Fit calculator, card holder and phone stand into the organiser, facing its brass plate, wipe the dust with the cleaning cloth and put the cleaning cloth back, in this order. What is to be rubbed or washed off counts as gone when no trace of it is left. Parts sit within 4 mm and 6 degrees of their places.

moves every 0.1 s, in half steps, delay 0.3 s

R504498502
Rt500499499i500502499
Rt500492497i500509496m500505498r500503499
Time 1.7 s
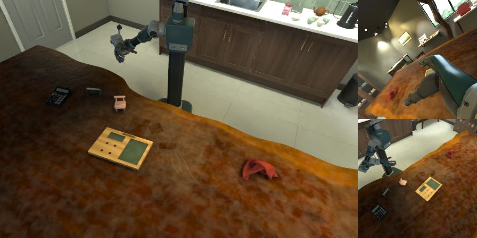C545 R434684566583514446448483416096t515488623i521606624m504606625r487607622l472604602e403736675

R502500501t498485492i500514492m500514492r500510495l499505497
Rt499481488i500521487m500516489r500513491l499511492
Rt499484488i500518486m500514489r500519485l498517485
Rt500491491i500513488m500512490r500514489l499513488
Rt501496495r500509492
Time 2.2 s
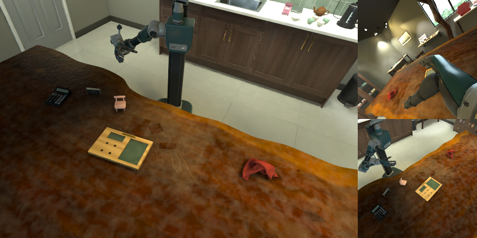C545 R434684566583514446448483416096t515480620i521612622m504613622r487611620l472606601e402736675

Rl499505494
hold
R504496502r500501500
R504488502e502490501
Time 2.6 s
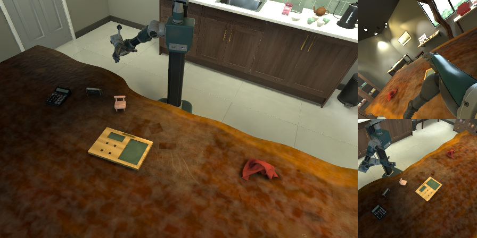C545 R434684566583514446448483416096t514464607i521629608m504630609r487629606l470622587e403736675

R504476502e502478501
R504464502e504466502
R504456502e502458501
R502446501e499452497
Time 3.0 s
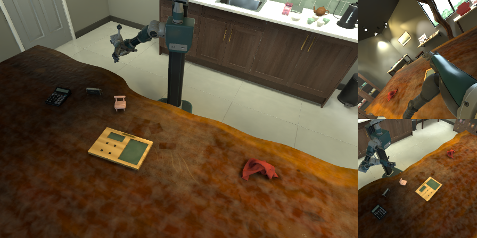C545 R434683566583514446448483416096t515464607i521630607m504631608r487631604l469625583e402734675

R502440501e495448496
R502444501e498452499
R504448502e500454500
R504452502e502456501
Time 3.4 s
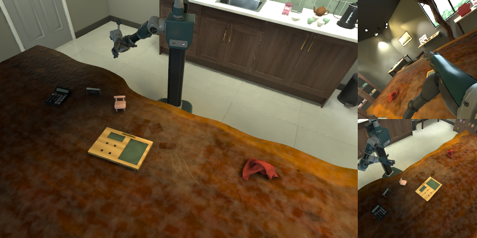C545 R434675566583514446448483416096t515464607i521630607m504631608r487631604l469625583e402727675

R504452502e502456501
R504456502e503458503
R504456502e502458501
R504458502e502460501
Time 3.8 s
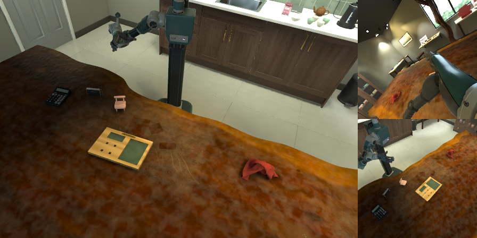C545 R434664566583514446448483416096t515464607i521630607m504631608r487631604l469625583e401717674

R502458501e504462502
R502454501e502458501
R504452502e502456501
R504452502e502456501
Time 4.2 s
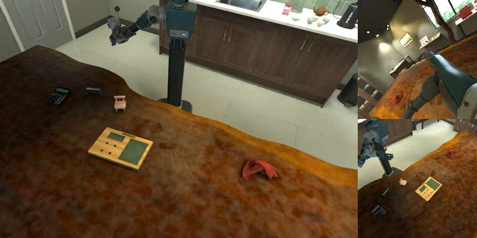C545 R434654566583514446448483416096t515464607i521630607m504631608r487631604l469625583e402706674

R504454502e502456501
R504456502e502458501
R504456502e502460501
R504456502e502460501
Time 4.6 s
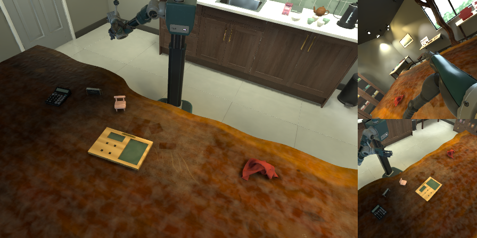C545 R434645566583514446448483416096t515464607i521630607m504631608r487631604l469625583e402696674

R504460502e506462502
R504470502e510466507
R504482502e508480506
hold
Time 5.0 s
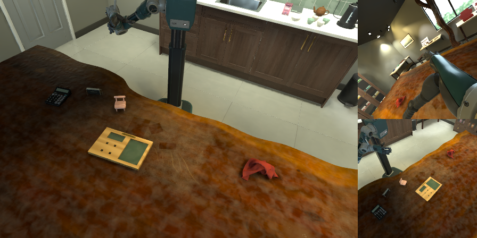C545 R434636566583514446448483416096t515464607i521630607m504631608r487631604l469625583e402688674

R502498501
hold
hold
hold
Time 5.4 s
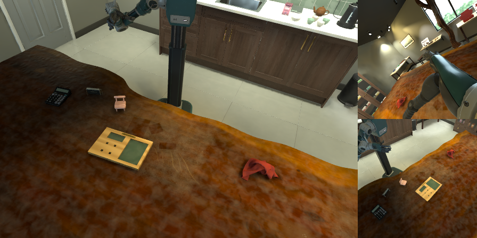C545 R435633566583514446448483416096t515464607i521630607m504631608r487631604l469625583e403685675

B501500500
B505501498
B512503494
B520505490
B528507486
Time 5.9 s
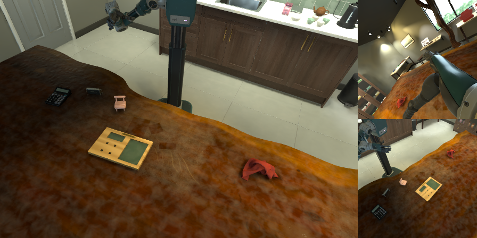C545 R434633566583514446448483416096t515464607i521630607m504631608r487631604l469625583e402685675

B535509483
B542510480
B547511478
B552512475
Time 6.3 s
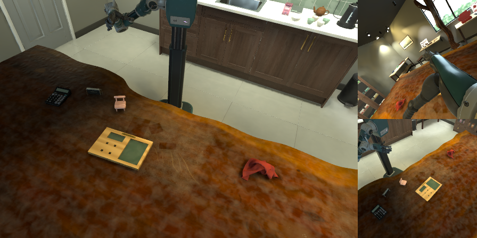C545 R432633560581514444446483418096t515464607i521630607m504631608r487631604l469625583e404685668

B556513473
B560513471
B562514470
B563514469
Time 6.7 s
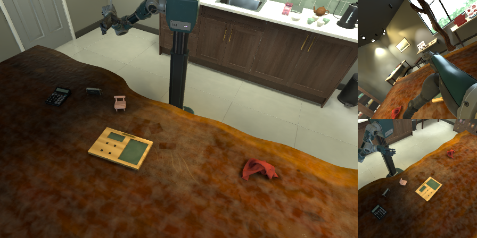C545 R428633545578514438441483421096t515464607i521630607m504631608r487631604l469625583e407685654

B564514469
B564514470
B563514470
B560514471
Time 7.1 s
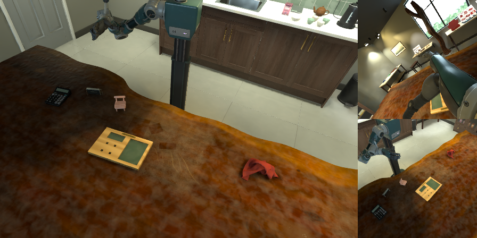C545 R421633529573514433435483426096t515464607i521630607m504631608r487631604l469625583e408685642

B557513472
B553513475
B548511477
B543510479
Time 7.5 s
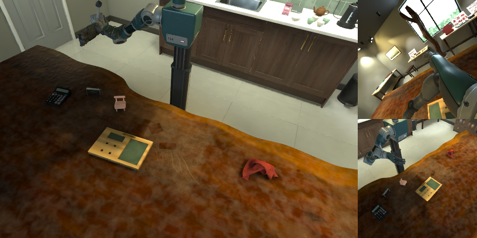C545 R411633509566514426428483432096t515464607i521630607m504631608r487631604l469625583e409685621

B537508482
B530508485
B522506489
B515504492
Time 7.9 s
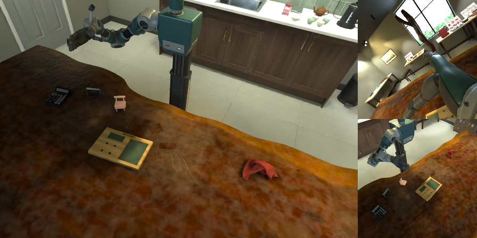C545 R403633496561514422424483437096t515464607i521630607m504631608r487631604l469625583e408685609

B508502496
hold
hold
hold
